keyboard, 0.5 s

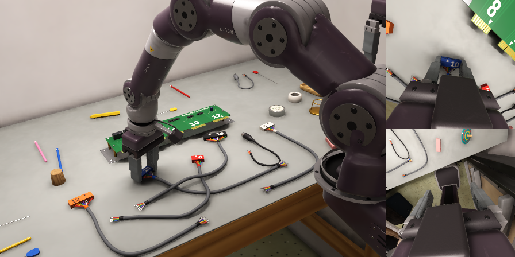R 403 313 850, 0 100 0, 95 0 32, 94. L -160 566 839, -11 99 8, 60 0 80, 47. Base. Camera 585, -3 48 88, 100 7 0

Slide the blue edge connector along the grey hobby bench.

L> a12 f4 s8 q1 z31
